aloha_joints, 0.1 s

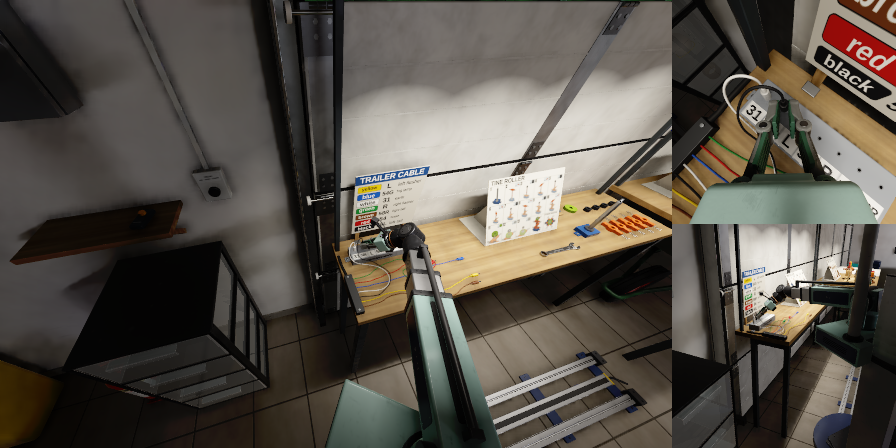R joints -14 83 54 64 45 -66 -76, 644 300 78, 16 70 -69, 97 -23 0, 11. Torso joints 614. Base. Camera 31 199 807, 66 25 -71, 35 -93 0
[-0.247, 1.451, 0.054, 0.064, 0.783, -1.147, -1.321, 0.11, 0.614, 0.000, 0.000, 0.000]

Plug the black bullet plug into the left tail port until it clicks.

[-0.247, 1.437, 0.054, 0.065, 0.787, -1.137, -1.330, 0.00, 0.614, 0.000, 0.000, 0.000]
